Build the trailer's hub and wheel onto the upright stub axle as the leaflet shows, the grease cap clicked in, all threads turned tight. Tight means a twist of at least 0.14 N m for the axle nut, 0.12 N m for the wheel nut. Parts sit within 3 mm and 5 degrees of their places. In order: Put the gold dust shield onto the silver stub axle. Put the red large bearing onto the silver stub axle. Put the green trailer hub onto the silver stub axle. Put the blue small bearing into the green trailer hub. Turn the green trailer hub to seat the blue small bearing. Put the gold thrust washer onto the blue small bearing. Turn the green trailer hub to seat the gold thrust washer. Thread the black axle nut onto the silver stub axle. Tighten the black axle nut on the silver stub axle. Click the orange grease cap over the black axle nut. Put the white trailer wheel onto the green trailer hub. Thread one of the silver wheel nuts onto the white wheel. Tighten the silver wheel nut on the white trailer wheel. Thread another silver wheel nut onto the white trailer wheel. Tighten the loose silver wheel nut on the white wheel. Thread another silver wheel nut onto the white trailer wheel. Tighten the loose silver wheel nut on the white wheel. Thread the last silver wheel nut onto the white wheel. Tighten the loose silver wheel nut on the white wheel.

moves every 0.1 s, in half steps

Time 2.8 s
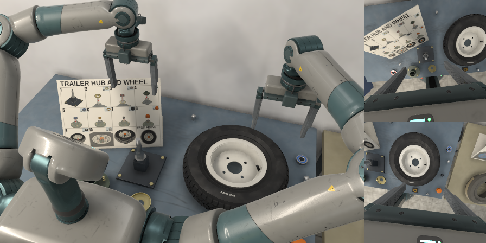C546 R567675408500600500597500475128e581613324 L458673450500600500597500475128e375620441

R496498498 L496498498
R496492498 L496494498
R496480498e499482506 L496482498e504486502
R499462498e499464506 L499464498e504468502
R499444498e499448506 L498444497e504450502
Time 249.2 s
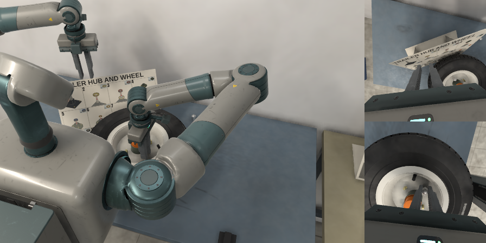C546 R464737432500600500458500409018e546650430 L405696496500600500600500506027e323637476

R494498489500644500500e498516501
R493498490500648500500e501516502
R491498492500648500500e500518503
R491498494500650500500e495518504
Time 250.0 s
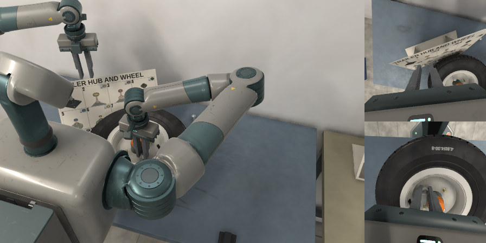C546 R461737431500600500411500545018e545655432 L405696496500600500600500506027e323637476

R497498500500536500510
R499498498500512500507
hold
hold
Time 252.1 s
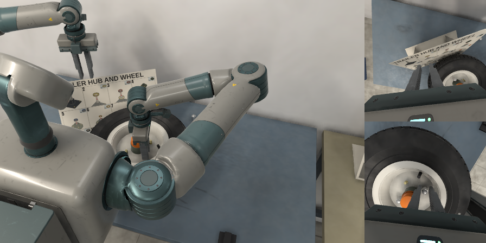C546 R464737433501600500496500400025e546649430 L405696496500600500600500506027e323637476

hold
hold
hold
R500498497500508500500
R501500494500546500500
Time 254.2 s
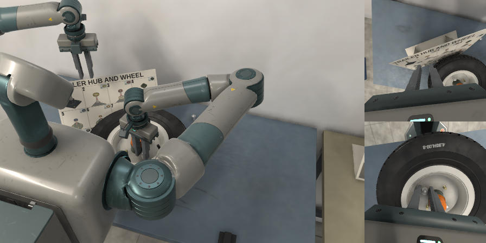C546 R461737431500600499415500553025e545656432 L405696496500600500600500506027e323637476

R506498495500408500500e505488496
R509498496500374500500e506482495
R510498497501358502500e507482492
R512498499501352502500e508484491
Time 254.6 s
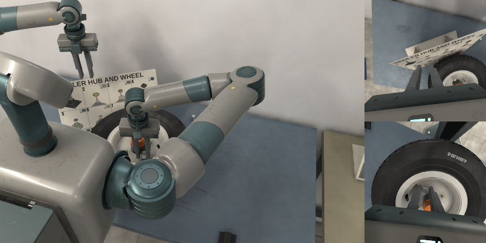C546 R462737431500600499400500507025e545653431 L405696496500600500600500506027e323637476

R510498500501352502500
R510498503500352500500
R509498506500352500500e504486495
R506498508500352500500e500484497
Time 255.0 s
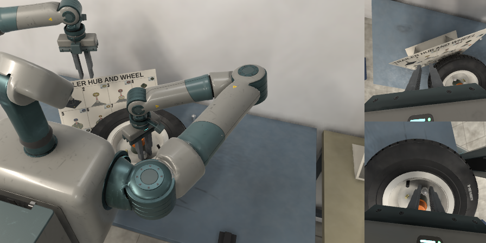C546 R464737431500600500428500431025e546651431 L405696496500600500600500506027e323637476

R505498506500358500500e505486496
R502498503500398500500e503492498
R501500502500442500475
hold
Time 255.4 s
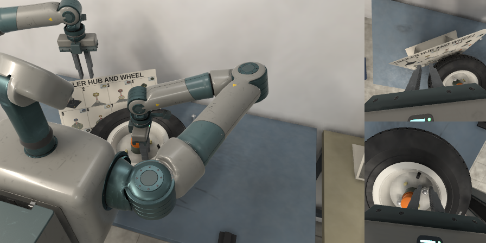C546 R464737433501600500491500400025e546649430 L405696496500600500600500506027e323637476

hold
hold
R500498497500508500500
R498498494500546500500
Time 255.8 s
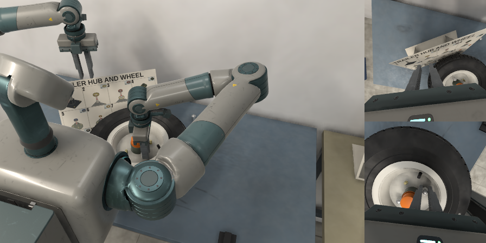C546 R464737433501600500496500400018e546649430 L405696496500600500600500506027e323637476

R498498491500592500500e506512498
R497498490500626500500e500512500
R494500489500642500500e503516500
R493500490500648500500e497516502
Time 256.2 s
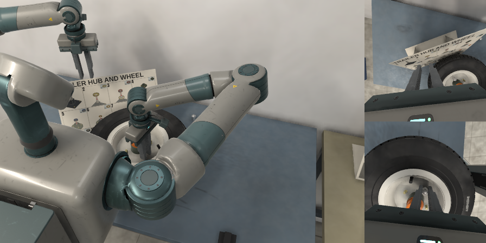C546 R464737432500600499441500419018e546651430 L405696496500600500600500506027e323637476

R491500492500648500500e495518504
R490498493500648500500e494516505
R489498496500648500500e494516505
R489500498500650500500e494516505
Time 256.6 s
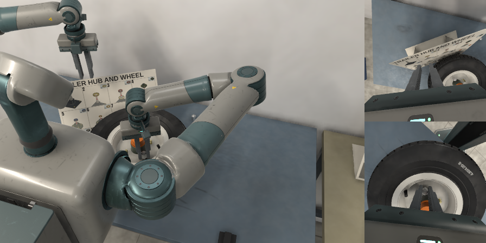C546 R463737431500600499402500479018e545653431 L405696496500600500600500506027e323637476

R490500500500642500500
R493498500500602500500
R497498500500558500500
R499498498
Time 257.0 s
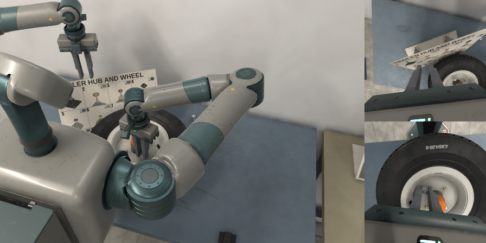C546 R461737431500600499414500551018e545656432 L405696496500600500600500506027e323637476

hold
hold
hold
R500498497500500500510
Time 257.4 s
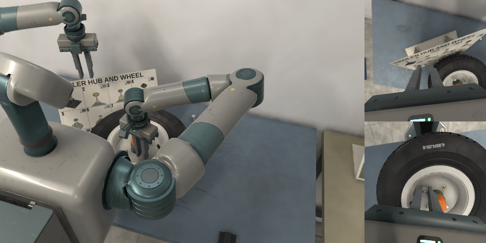C546 R461737431500600500416500554018e545656432 L405696496500600500600500506027e323637476

R500498497500500500507
hold
hold
R503500498500474500500
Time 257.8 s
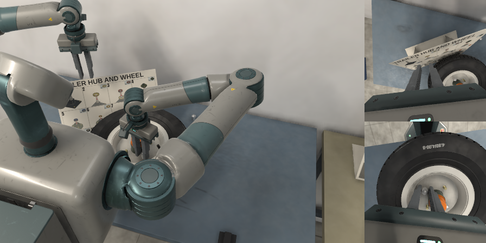C546 R461737431500600499415500553025e545656432 L405696496500600500600500506027e323637476

R505500496500430500500
R509500496500388500500e506486495
R509498496500364500500
R510498497501354502500
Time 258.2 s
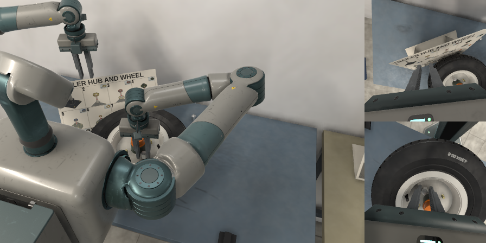C546 R462737431500600499400500497025e545654432 L405696496500600500600500506027e323637476

R510498500501352502500e508488491
R510498503500352500500e508482494
R509498506500352500500e504482495
R508498507500352500500e506484495
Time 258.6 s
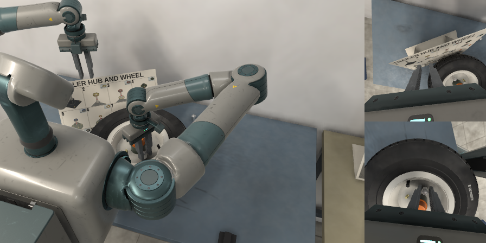C546 R464737432500600500435500424025e546651431 L405696496500600500600500506027e323637476

R505498506500350500500e505488496
R504498505500376500500e503490498
R502498503500420500500
R502498499500464500475
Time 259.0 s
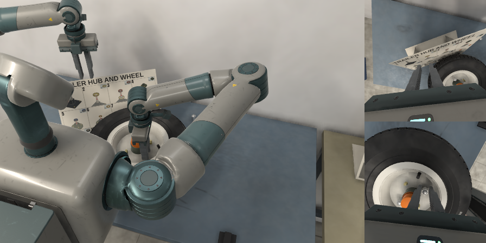C546 R464737433501600500494500400025e546649430 L405696496500600500600500506027e323637476

hold
hold
R500500497
R499500496500524500500
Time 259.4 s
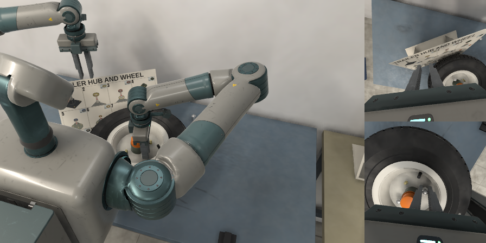C546 R464737433501600500496500400018e546649430 L405696496500600500600500506027e323637476

R500500493500568500500
R497500490500612500500e504514499
R496500488500636500500e498512501
R494500489500646500500e497512502
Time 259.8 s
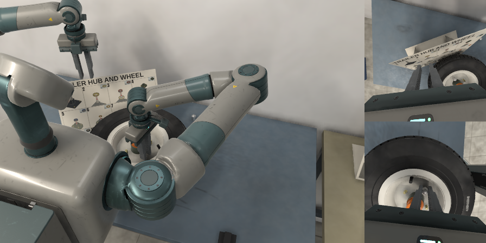C546 R464737432500600500449500414018e546651430 L405696496500600500600500506027e323637476

R493500490500648500500e497518502
R491500492500648500500e500518503
R491500494500648500500e495522504
R490500497500648500500e494516505
